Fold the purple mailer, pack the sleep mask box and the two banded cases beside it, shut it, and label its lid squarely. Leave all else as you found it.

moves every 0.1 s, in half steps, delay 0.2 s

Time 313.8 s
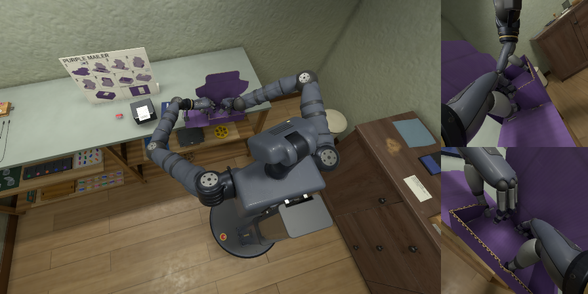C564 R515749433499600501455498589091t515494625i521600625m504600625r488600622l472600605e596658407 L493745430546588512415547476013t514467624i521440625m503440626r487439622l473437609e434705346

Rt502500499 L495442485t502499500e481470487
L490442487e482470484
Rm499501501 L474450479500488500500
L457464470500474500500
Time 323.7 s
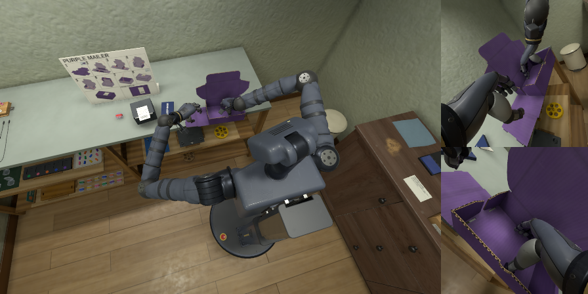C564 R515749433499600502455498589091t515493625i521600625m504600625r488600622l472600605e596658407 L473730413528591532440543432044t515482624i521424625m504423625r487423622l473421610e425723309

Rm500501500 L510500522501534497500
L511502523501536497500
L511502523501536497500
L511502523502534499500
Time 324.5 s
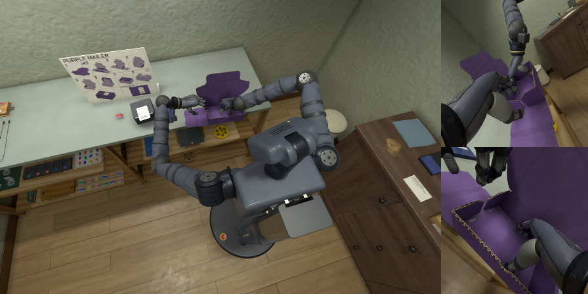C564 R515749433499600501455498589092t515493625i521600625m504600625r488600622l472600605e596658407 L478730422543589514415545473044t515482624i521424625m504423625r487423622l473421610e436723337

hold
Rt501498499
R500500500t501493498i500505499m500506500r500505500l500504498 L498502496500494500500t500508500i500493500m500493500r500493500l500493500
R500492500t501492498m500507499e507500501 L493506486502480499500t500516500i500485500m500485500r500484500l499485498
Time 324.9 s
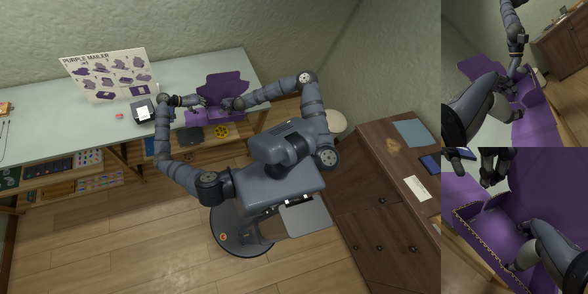C564 R515749433499600502454498589091t515494624i521600625m504600626r488600622l472600605e596658407 L479730423544589512414546477044t515482624i521424625m504423625r487423622l473421610e438722341

R500486500t501491498m500508499r500504500e510502502 L490508474502466499500t500523500i500478500m500478500r500481500l499481495
Rt501490498r500504499l500502499 L492508469504462498500t500523499i500478499m500477500r500477500l500484494
R501494497t502489497l500502499 L493508470504464498500m500485500l500490495
Rm499506498r499504499l500502499 L492510473504464498500
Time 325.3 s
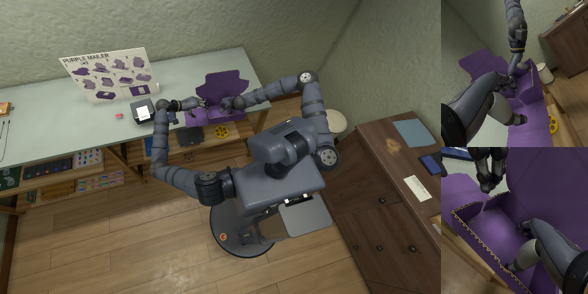C564 R515747433499600501455499589096t514493624i521605624m504604626r488604622l472602603e597658407 L477732420541589520420546462083t515502625i521404626m504404625r487405622l472403606e435725332

R500500500500498500500t502488496l499503498 L492510473504464498500
R497500499500494500500t503487496e508508503 L493510470503464496500
R497498499500490500500e513512505 L493510470503464496500e479488424
R500498500500486500500t503486495m500507498r499504498 L493510472504464498500e479482428
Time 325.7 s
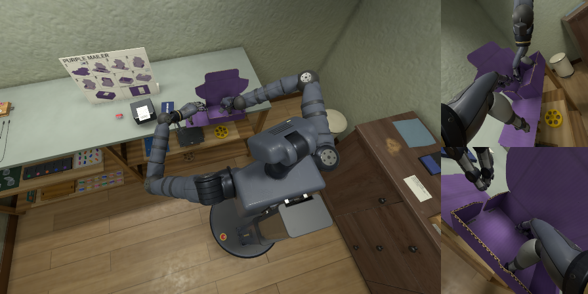C564 R515747433499600501453499589096t514493624i521605624m504604626r488605622l472603603e597658407 L475734414535587534434548443096t515512623i521394624m504394625r487393622l472396602e430727314

R500500500500486500500t503485494l499504498 L493508472504464498500e484482434
R499500498500486500500t503485494 L493510472504464498500e491486440
R497498499500488500500t503484494r500505498 L493510472504464498500e501496446
Rl499504498 L496508473504464498500
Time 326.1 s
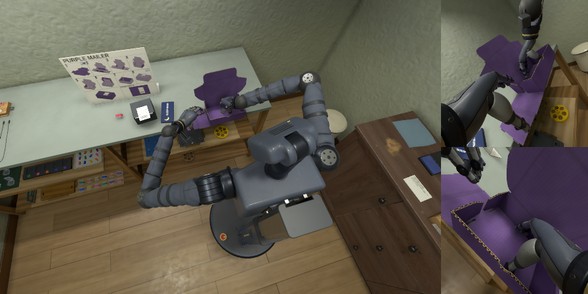C564 R515747433499600501445499583096t514492624i521605624m504604625r487604622l472603603e600660408 L473736408526586544452551428096t515512623i521394624m504394625r487393622l472396602e426724299

Rt504482493m499507498r500505499 L496506478502470499500
L497504488500482500500
Rt504481492r499505499l500503498 L499502498500494500500
Rt505481492
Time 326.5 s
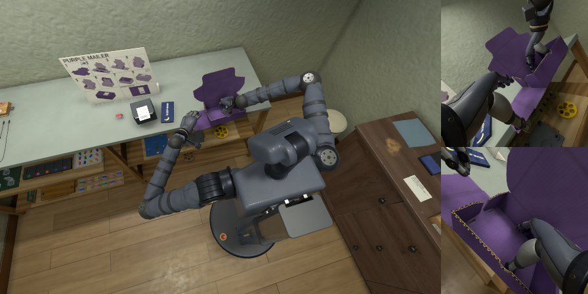C564 R515747432499600501442499581096t514492624i521605624m504605625r488605622l472604603e600659408 L472737403515585551471553420096t515512623i521394624m504394625r487393622l472396602e428727288

Rt505480492m499508499l500502499
R500502500t502496499i500495502m500502500r500499499l500499501 L500502496500496500500
R500508500t501510502i500490502m500497500r500497500l500498501 L497506484502482499500
R502514499t501523503i500486503m500493500l500498501 L495508476502468499500
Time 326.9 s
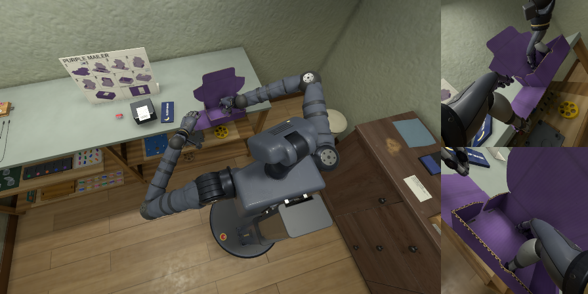C564 R515747433499600501442499581096t514492624i521605624m504605626r488605622l472603603e600659408 L472738403515585551472553420096t515512623i521394624m504394625r487393622l472396602e429729287

R502516499t500532503i500484503m500491501 L494508474502462499500
R500514500t500491498i500506499m500499500 L492508475504462498500
Rt500484496i500511497m500502499 L492512475504462498500
Rt500479495i500514496m500504499 L491512477502462499500
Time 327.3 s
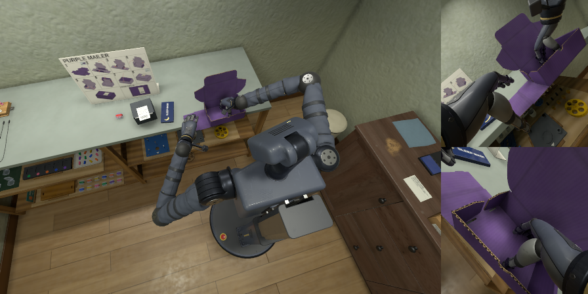C564 R515748432499600501442499581071t515508627i521590628m504598626r488602622l472601604e600661408 L470739398504583555492555417096t515512623i521394624m504394625r487393622l472396602e440740282

Rt500483496i500505499 L493510477502464499500
Ri500501500m500504500 L495516476507468501500
Ri500498501 L499526480516480501500
Rr499501499 L502520490512494503500
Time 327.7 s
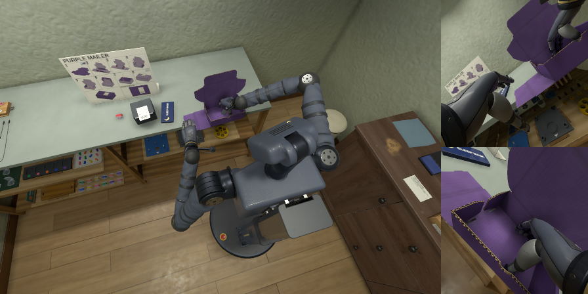C564 R514749433499600501442498581094t515492624i521604625m504599625r488601622l472601604e600661408 L468741393489582557515558420096t515512623i521394624m504394625r487393622l472396602e460752277

R503510496i500499500 L501508497
Rm499504501r499502499
hold
R501500502500500500500m500505501
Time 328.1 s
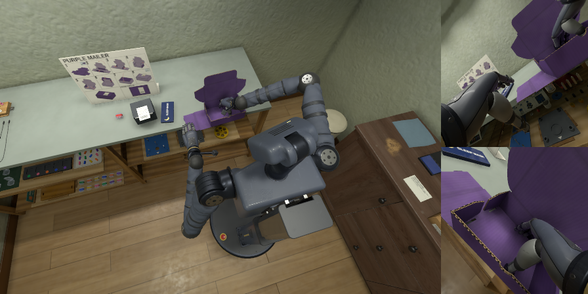C564 R514749433499600502442498581093t514492624i521601626m504600625r488600622l472601604e600661409 L468744391485578561518563425096t515512623i521394624m504394625r487393622l472396602e472755270

Rr499503499
Rt501493498
Rr500504499
Rm500504499
R500506500t502493498 L501506497505500502500
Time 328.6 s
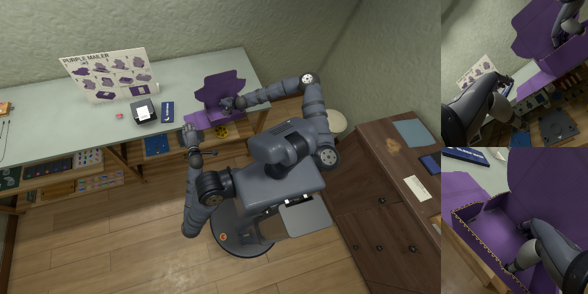C564 R514749433498600502442497581094t514492624i521601625m504601626r487600622l472601604e600661409 L468744391485578561518563424096t515512623i521394624m504394625r487393622l472396602e472755270

R501512497497500499500r499504499 L502522490515498504500
R503518496496500497500r499505499 L504534485522498505500
R505524496494500496500m500503499 L504538485525498506500
R505526496 L505542487528498507500
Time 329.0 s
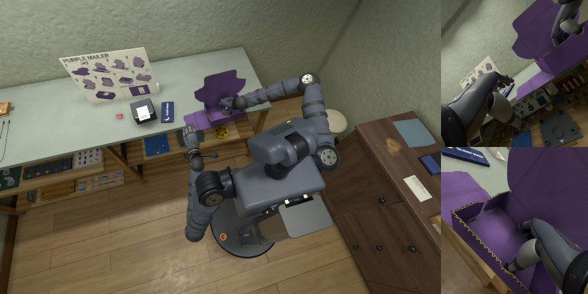C564 R514749433499600502442498581094t514493624i521601625m504602625r487602621l472601604e600662409 L469748389483571568517570431096t515512623i521394624m504394625r487393622l472396602e480754263

R505526496t503492498 L506550484530500508500
Rm500501500r500502500 L507544486526500508500
L504524494514500502500
Rm500500501 L501506502504500500500
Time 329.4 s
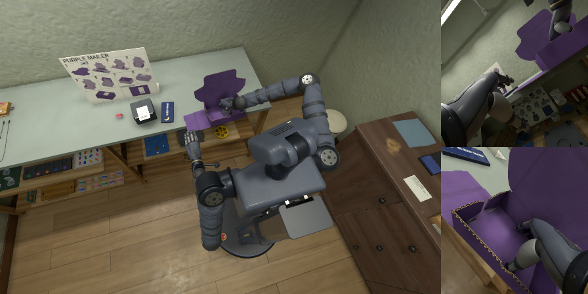C564 R515749433499600501442498581094t514493625i521601625m504603624r487603621l472601604e600662409 L470756386479556580514583446096t515512623i521394624m504394625r487393622l472396602e496753257

Rm500499501r500501500
R505526496t504492497r499500500
hold
Rm499499501
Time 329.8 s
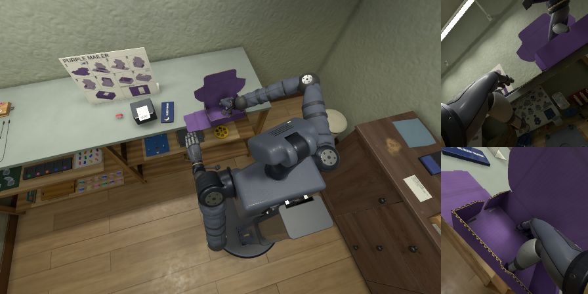C564 R514749433499600502442498581094t514493624i521601625m504603625r488603622l472601604e600662409 L470757385479552582513585449096t515512623i521394624m504394625r487393622l472396602e502752257

Rt506491498 L498502505
Rm499498502r500500499
Rt507491498
Rt505492498
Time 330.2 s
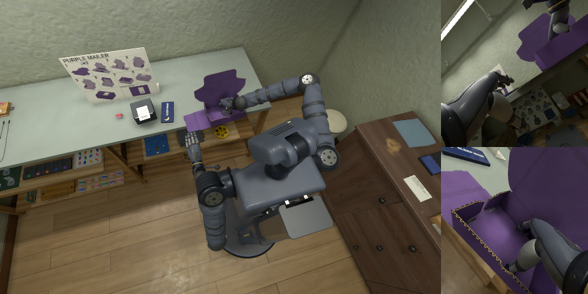C564 R514749433499600502442498581094t514493624i521601625m504602625r487602622l472601604e600662409 L470757386479552582513585449096t515512623i521394624m504394625r487393622l472396602e501753257

R504526494494500496500
L499504503
Rm500498501r500502500 L499530503508500503500
L497560504518500505500
L500574504520500506500
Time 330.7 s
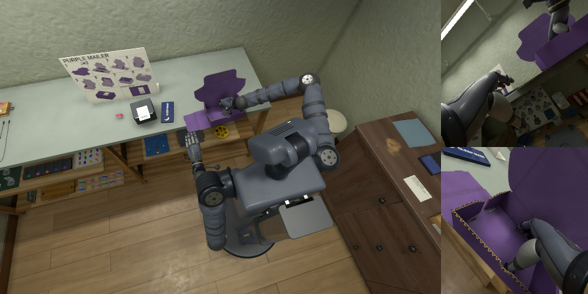C564 R514749433499600502441498581094t515492624i521601625m504602625r487601621l472601604e600662409 L470757386479552582513585449096t515512623i521394624m504394625r487393622l472396602e501753257

Rm499497501 L498572505520500504500e513514532
L491548527514500502500e480520536
L480520551
L478504561
